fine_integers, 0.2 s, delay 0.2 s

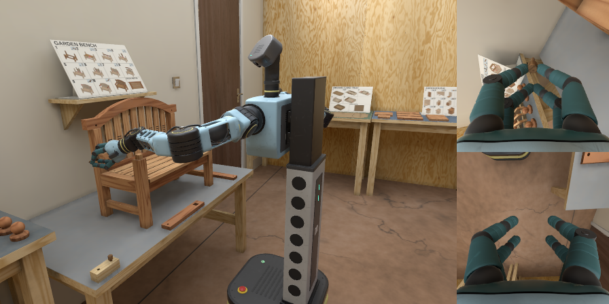R 215 -470 298, 0 0 -100, 100 -1 0, 44, tips 19 -30 131, 19 30 131, -19 30 131, -19 -30 131. L 588 478 323, 85 32 -42, -28 -40 -87, 10, tips 19 13 130, 19 -13 131, -19 -4 131, -19 7 130. Base. Camera -411 1147 648, 49 -83 -27, -86 -50 -3
21538,-47029,29762,-22274,-22154,-30,4400,1885,-2973,13063,1857,3046,13099,-1857,2985,13097,-1857,-3002,13088,58787,47818,32305,-19034,9668,-9259,964,1886,1263,13042,1857,-1321,13128,-1857,-393,13067,-1857,665,13045,0,0,0

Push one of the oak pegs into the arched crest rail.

21518,-47037,29761,-22269,-22149,-41,4409,1889,-2983,13065,1857,3051,13098,-1857,2979,13099,-1857,-2942,13091,61963,39601,41715,-13295,11591,-11483,0,1884,62,12532,1857,725,12178,-1857,1430,12025,-1857,-1066,12111,8,-14,-1
